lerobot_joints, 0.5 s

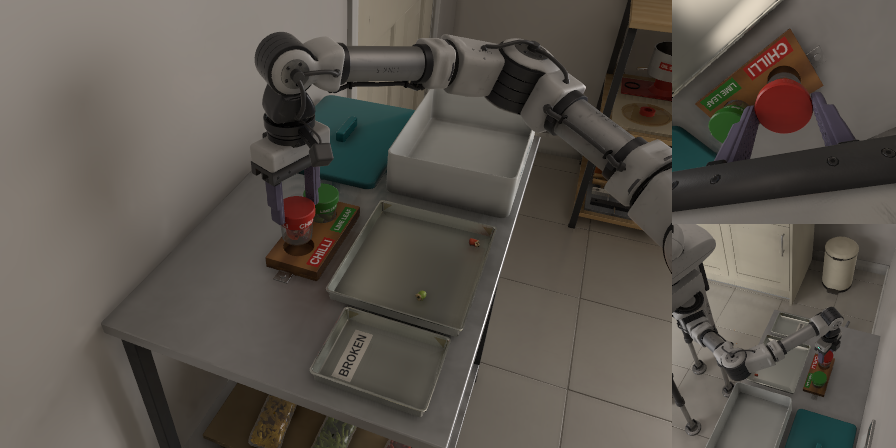R joints 20 103 -81 85 -78 100 -111, 750 224 98, 0 -1 -100, 4 100 -1, 58. Torso joints 505. Base. Camera 224 698 616, 54 -58 -62, -74 -68 -1
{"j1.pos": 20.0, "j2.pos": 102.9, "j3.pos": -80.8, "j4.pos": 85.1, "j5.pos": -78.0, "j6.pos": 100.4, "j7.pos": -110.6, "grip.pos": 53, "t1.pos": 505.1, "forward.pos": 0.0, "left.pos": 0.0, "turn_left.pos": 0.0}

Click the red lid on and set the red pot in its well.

{"j1.pos": 20.5, "j2.pos": 101.6, "j3.pos": -81.7, "j4.pos": 86.8, "j5.pos": -79.0, "j6.pos": 99.0, "j7.pos": -109.8, "grip.pos": 44, "t1.pos": 505.2, "forward.pos": 0.0, "left.pos": -0.2, "turn_left.pos": 0.0}
